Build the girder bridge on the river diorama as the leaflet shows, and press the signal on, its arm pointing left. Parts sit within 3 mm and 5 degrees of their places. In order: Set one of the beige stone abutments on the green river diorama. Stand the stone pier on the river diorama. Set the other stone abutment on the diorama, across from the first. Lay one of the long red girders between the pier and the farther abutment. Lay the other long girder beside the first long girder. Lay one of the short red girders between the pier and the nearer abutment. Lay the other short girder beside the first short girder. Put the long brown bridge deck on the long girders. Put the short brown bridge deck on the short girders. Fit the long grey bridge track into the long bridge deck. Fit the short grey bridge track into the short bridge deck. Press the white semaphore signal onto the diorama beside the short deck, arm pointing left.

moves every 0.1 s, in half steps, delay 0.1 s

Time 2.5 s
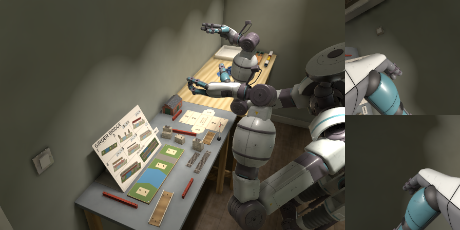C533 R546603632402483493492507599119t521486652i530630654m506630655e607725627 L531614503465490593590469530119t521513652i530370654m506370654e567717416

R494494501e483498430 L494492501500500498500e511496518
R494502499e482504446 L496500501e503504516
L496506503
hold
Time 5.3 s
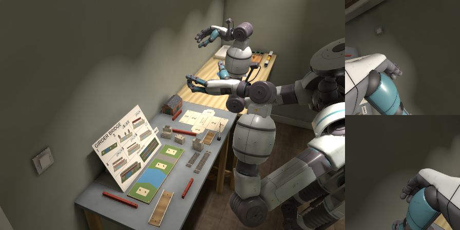C533 R536621627417555500488483598057t521519653i530597655m506597654e595711611 L530613503465490593590468530119t521514652i530370654m506370654e569716420

R487516494514498465500e451470377
R484518493518496456500e457460386
R480528489523494445500e465456395
R473538485526488440500e475464417
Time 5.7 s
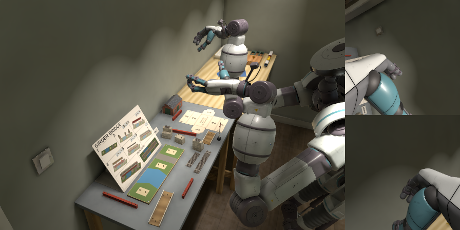C533 R534626627435576504480477595057t521519653i530597655m506597654e584705586 L531613503465490593590468530119t521514652i530370654m506370654e569716420

R469548483526480442500e491484449
R465568484527468457500e511532502
R461582485526454475500e534572553
R461600487524444487500e554602586
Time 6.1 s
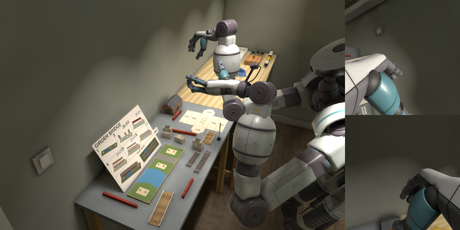C533 R529637623463592512455471585057t521519653i530597655m506597654e582702576 L530613502465490593590468530119t521514652i530370654m506370654e569715420

R461598485521438494500e564600594
R464598482522436496500e569594587
R464594480520436496500e576582594
R464590480520436496500e585566611
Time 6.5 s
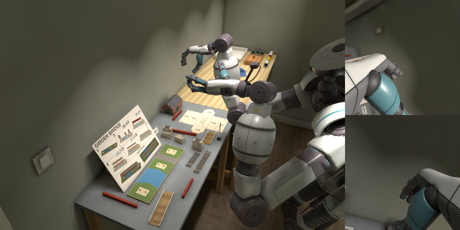C533 R521655620465593513427464557057t521519653i530597655m506597654e594722593 L530613503465490593590468530119t521514652i530370654m506370654e569716420

R466590482520436496500e584554605
R467594484520434496500e571552568
R466592482518434497500
R464590478520436496500
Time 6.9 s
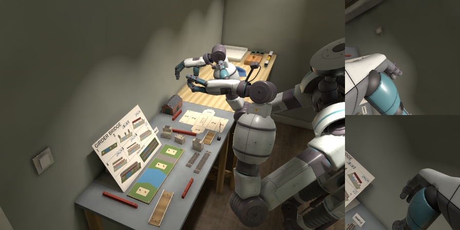C533 R513676616463592512408462508057t521519653i530597655m506597654e609733612 L531613503465490593590468530119t521514652i530370654m506370654e569716419

R464592478520436496500
R464592480522436496500
R464594482522436496500
R462598482522438496500
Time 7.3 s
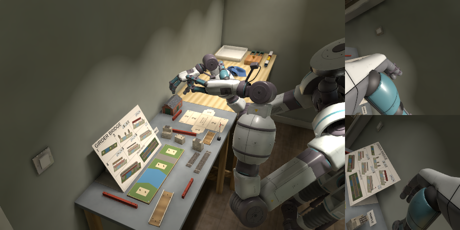C533 R506694611462592511413468462057t521519653i530597655m506597654e617739617 L530613503465490593590468530119t521514652i530370654m506370654e569716419

R460604479520438496500e510502510
R459606477518438499500e505502503
R459604477514440501500e498498498
R462606480508444499500e489492498
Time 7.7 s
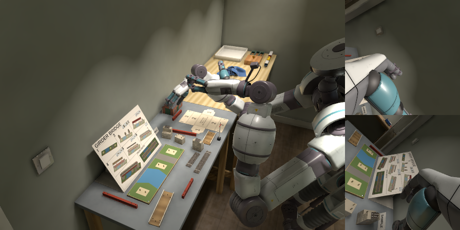C533 R497715607459591508437479425057t521519653i530597655m506597654e620739620 L530613503465490593590468530119t521514652i530370654m506370654e569715420

R460604483503448495500e476482492
R463598484501456492500e467474488
R467586486502466487500e463468484
R477566488502480489500
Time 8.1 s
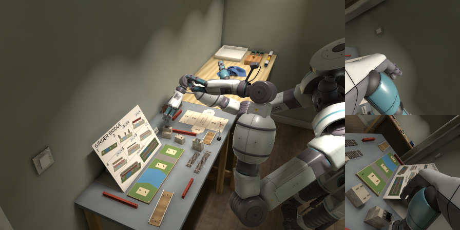C533 R490733604461592498463482409057t521519653i530597655m506597654e616736619 L531613503465490593590468530119t521514652i530370654m506370654e569715420

R486548492503490495500
R495526497
R500510500500500500500
hold
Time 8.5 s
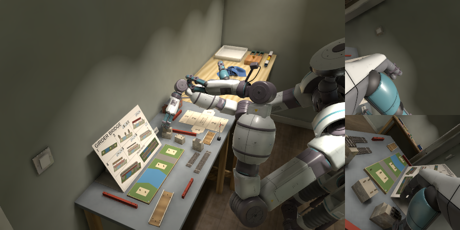C533 R487744602466594496472485405057t521519653i530597655m506597654e612733617 L530613503465490593590468530119t521514652i530370654m506370654e569716420

hold
hold
R497506494502496500500
R496518489502494502500
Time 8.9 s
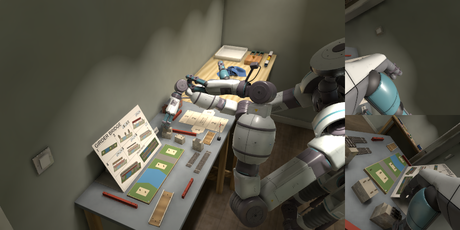C533 R487744602466594495471485405057t521519653i530597655m506597654e612733617 L530613503465490593590468530119t521514652i530370654m506370654e569716420

R496542491
R499564496
R500566500
R500552500
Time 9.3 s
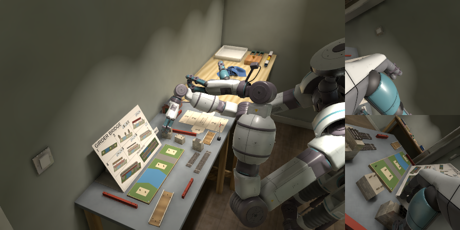C533 R487754600466594495474486404057t521519653i530597655m506597654e613735615 L530613503465490593590468530119t521514652i530370654m506370654e569716420

R500534500
R502524500
R500514500
hold
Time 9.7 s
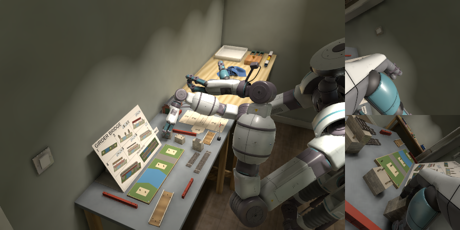C533 R487761601466594495474486405057t521519653i530597655m506597654e614738614 L530613503465490593590468530119t521514652i530370654m506370654e569716420

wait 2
Rt500501500i500498500m500498500
Rt500505500i500495500m500495500
Ri500495500
Ri500494500m500495500
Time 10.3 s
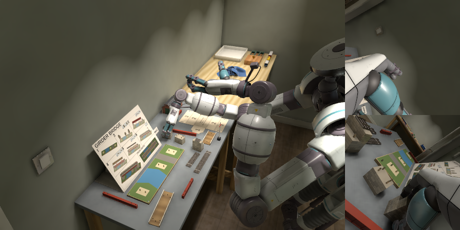C533 R487761601465594495474486405052t522522653i530594655m506594654e614738614 L530613503465490593590468530119t521514652i530370654m506370654e569716420

Rt500504500i500494500m500495500
Ri500494500m500495500
Rt500503500i500494500m500495500
Rt500504500i500494500m500495500
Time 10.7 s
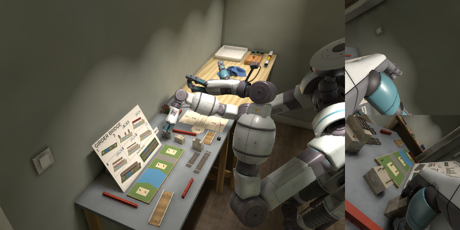C533 R487761601465594495474486405041t522526653i530587655m506588654e614738614 L530613503465490593590468530119t521514652i530370654m506370654e569716420

Rt499500500i500498500m499500500
Rt500507499i500496499m500500499
Rt501513498i500492498m500498499
Rt502517497i500490497m501495499
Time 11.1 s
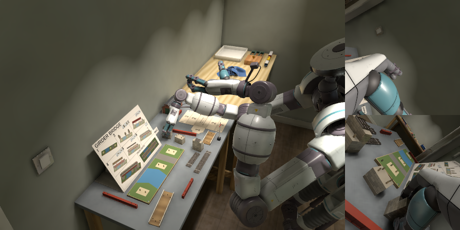C533 R487761601465594495474486405039t521526653i530585655m506587654e614738614 L530613503465490593590468530119t521514652i530370654m506370654e569716420

R500498500m500495499
R500488500t502517497i500488497m500493499
R498476500
R498464500
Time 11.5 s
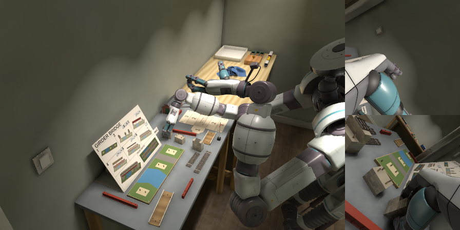C533 R487760601466594495474486405038t522527653i530584655m506586654e614738614 L530613503465490593590468530119t521514652i530370654m506370654e569716420

R500462500t501518496m500495498
R502474500
hold
hold
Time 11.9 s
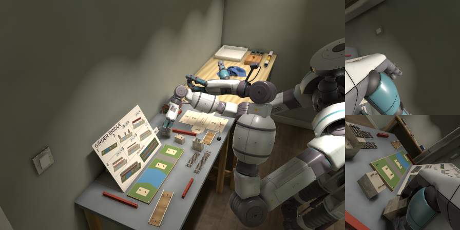C533 R486754601465594495474486405037t522527653i530584655m506585654e613736615 L530613503465490593590468530119t521514652i530370654m506370654e569716420

hold
hold
R500498500e502494512
Re508484535
R500496502e512472555
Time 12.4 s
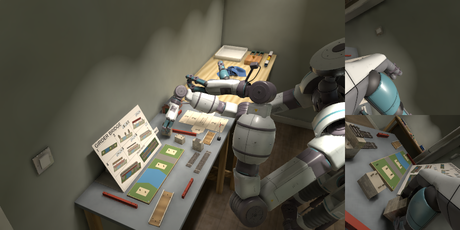C533 R486754601466594495474486405037t522527653i530584655m506586654e613735616 L530613503465490593590468530119t521514652i530370654m506370654e569716420

R500498502e513466561
Re513464559
Re512462555
R500498500e510458553
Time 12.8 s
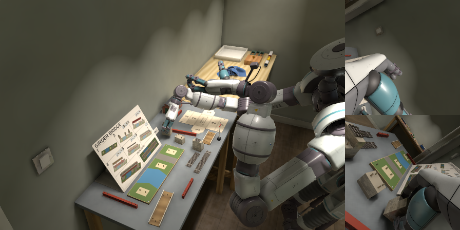C533 R486754601466594496474486404037t522527653i530584655m506586654e616729627 L530613503465490593590468530119t521514652i530370654m506370654e569716420

Re509454549
R500498502e509452547
Re506452544
R500498502500500500500e505450540
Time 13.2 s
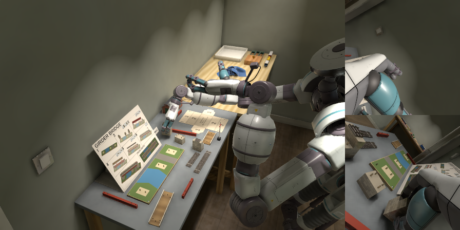C533 R486754600466594496474486404037t522527653i530584655m506586654e617720637 L530613503465490593590468530119t521514652i530370654m506370654e569716420

Re502450536
R500496500e502446532
Re501448530
R500496500e499446527
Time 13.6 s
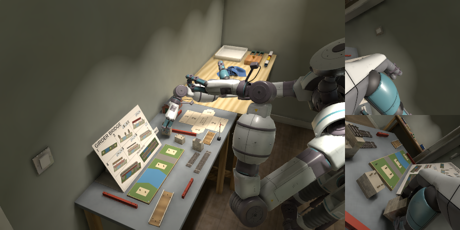C533 R486754601466594496474486404037t522527653i530584655m506586654e618710644 L530613503465490593590468530119t521514652i530370654m506370654e569716420

Re498448523
hold
hold
hold
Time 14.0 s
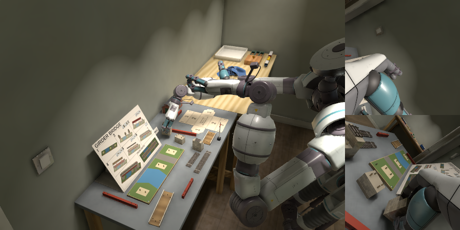C533 R486754601466594496474486404037t522527653i530584655m506586654e617700648 L530613503465490593590468530119t521514652i530370654m506370654e569715420

hold
R501482496e501488506
R503468485e501482508
R509458458500502502500e502480510
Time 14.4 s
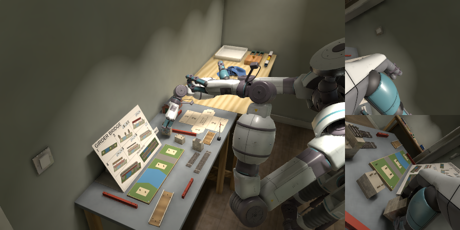C533 R487753600466594496474486405037t522527653i530584655m506585654e617700649 L530613503465490593590468530119t521514652i530370654m506370654e569716420

R515466424502506502500e501484508
R518484399502512500500e501488506
R519498391502514500500e498492500
R519512391502516502500e493496493
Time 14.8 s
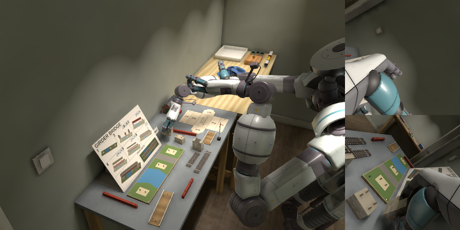C533 R489747587465594498470487406037t522527653i530584655m506585654e618696650 L531613503465490593590468530119t521514652i530370654m506370654e569716420

R518518399500514502500e490500490
R517524416500510502500e488504488
R515524434500506502500
R510520453500504502500
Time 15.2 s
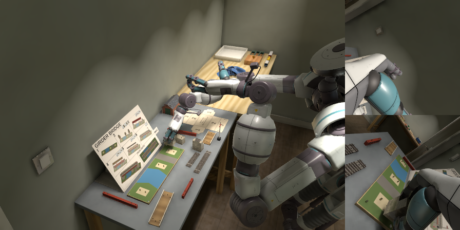C533 R493751567465594503461488409037t522527653i530584655m506585654e615696648 L530613503465490593590468530119t521514652i530370654m506370654e569716420

R506518468
R503512485
hold
hold
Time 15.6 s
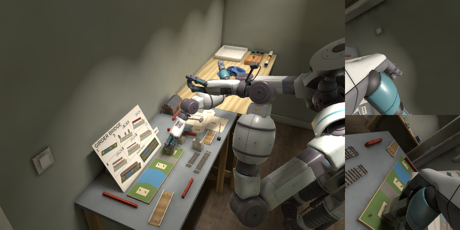C533 R494754560464593504459488410037t522527653i530584655m506586654e614698646 L530613503465490593590468530119t521514652i530370654m506370654e569716420

hold
R502502500500500498500
R502502498499500496500
R502506498499500496500
R502508498
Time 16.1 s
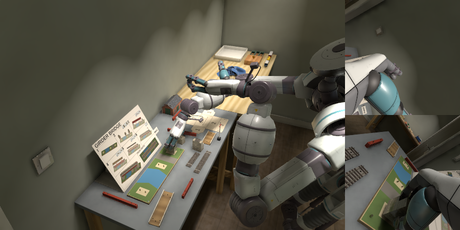C533 R494755560465594503459488410037t522527653i530584655m506585654e614698646 L530613503465490593590468530119t521514652i530370654m506370654e569716420

R502512500
R500512500
R500514502
R500516500
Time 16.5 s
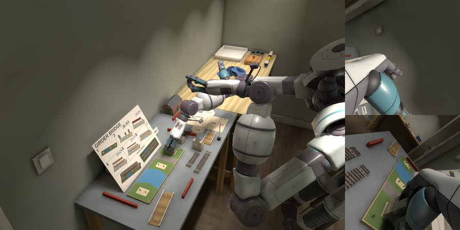C533 R494757560466594503459488410037t522527653i530584655m506586654e614699646 L530613503465490593590468530119t521514652i530370654m506370654e569716420

R500510500
hold
hold
hold
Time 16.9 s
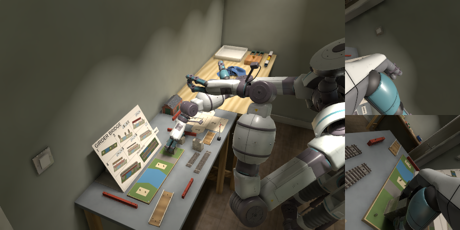C533 R494759560466594503459488410037t522527653i530584655m506586654e614700645 L531613503465490593590468530119t521514652i530370654m506370654e569716420

Rt500513497i499492498m501496499
Rt500504500i500497500m500499500
Rt500499500i500501500m500501500
R500502500
Ri500501500m500501500
R500500500t500499500i500501500m500501500
Rt500497500i500503500m500503500
Rt500494500i500509500m500507500
Rt500494500i500509500m500507500
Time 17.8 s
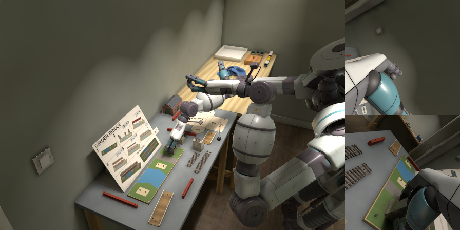C533 R494759560466594503459488410043t521524653i530587655m506588654e614700645 L530613503465490593590468530119t521514652i530370654m506370654e569716420

Rt500497500
Rm500503500
R500496500t500501500
R500488500
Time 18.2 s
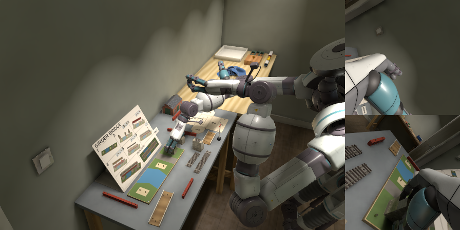C533 R494759560466594503459488410055t521519653i530595655m506595654e614700645 L530613503465490593590468530119t521514652i530370654m506370654e569716420

R500478500
R500472500e499480504
R500458500e497474507
R500436500e496468509
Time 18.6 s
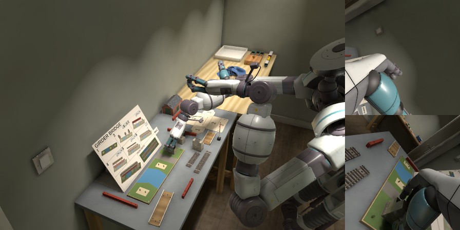C533 R494755560466594503459488410055t521520653i530596655m506596654e614698646 L530613503465490593590468530119t521514652i530370654m506370654e569716420

R509432515498502500500e508470521
R520438543496506503500
R536464573496512503500
R545490589496518503500
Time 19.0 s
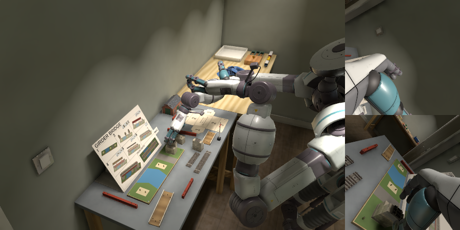C533 R495744561466594503458488410055t521520653i530596655m506596654e616692650 L530613503465490593590468530119t521514652i530370654m506370654e569716420

R545512591496520501500e575498557
R542530586498518498500e568500549
R532534563499512496500
R521538539
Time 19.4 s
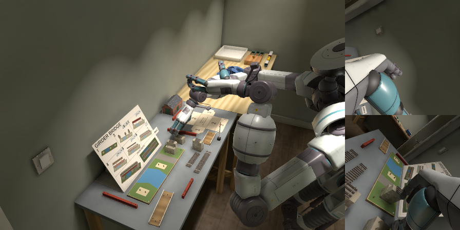C533 R505743581465593505446484417055t521520653i530596655m506596654e630692662 L531612503465490593590468530119t521514652i530370654m506370654e569716420

R507526517500502500500
R501516506
hold
hold
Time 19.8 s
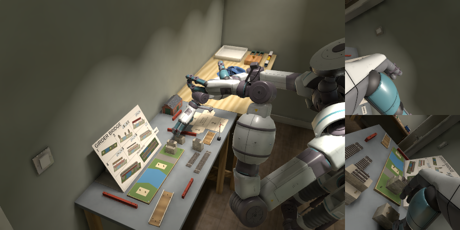C533 R508749586466594506444485418055t521520653i530596655m506596654e635694664 L530613503465490593590468530119t521514652i530370654m506370654e569716420

hold
R500510500t500502500i500498500m500498500
R500524500t500504500m500499500
R500542500t501509499i500494499m500498500
R500550500t500502500i500499500
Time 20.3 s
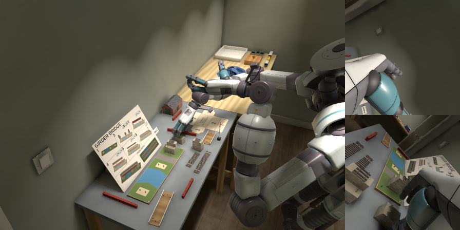C533 R508751586466594506444485418053t521522653i530594655m506595654e635694664 L531613503465490593590468530119t521514652i530370654m506370654e569716420

R502546498t500498500i500501500
R500536500500500500500
R500528500e497504496
R500520500
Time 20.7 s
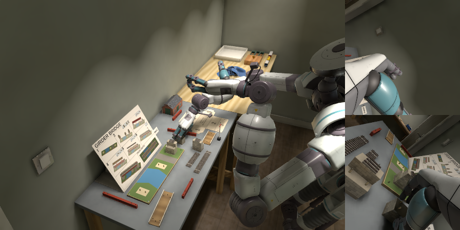C533 R508759586466594506444485418049t521524653i530593655m506594654e635699663 L530613503465490593590468530119t521514652i530370654m506370654e569716420

R500508500
hold
hold
hold
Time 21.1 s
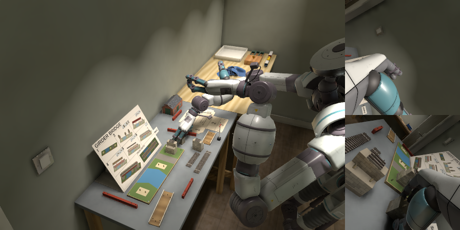C533 R508763586466594506444485419051t521522653i530594655m506594654e635699662 L530613503465490593590468530119t521514652i530370654m506370654e569716420

hold
Rt500504500i500496500m500497500
Rt500505500i500495500m500495500
Rt500505500i500495500
Rt500504500i500495500m500495500
Rt500504500i500495500m500495500
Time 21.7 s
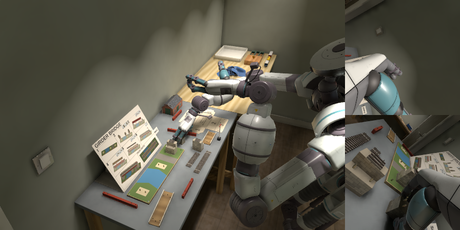C533 R508763586466594506444485419043t521526653i530589655m506590654e635699662 L530613503465490593590468530119t521514652i530370654m506370654e569716420

Rt500504500i500495500m500495500
Rt500504500i500495500m500495500
Rt500499500i500495500m500501500
Rt500503499i500498499m500499499
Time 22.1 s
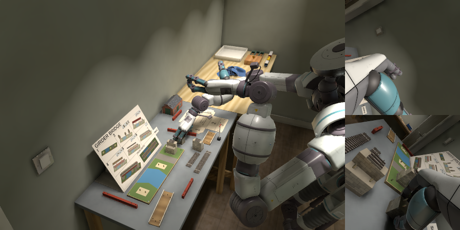C533 R508763586466594506444485419034t522530653i530584655m506585655e635699662 L530613503465490593590468530119t521514652i530370654m506370654e569716420

Rt501510498i500495498m500498499
Rt501518496i500492497m500495498
Ri499491498m500495499
R500494500i499490498m500494499
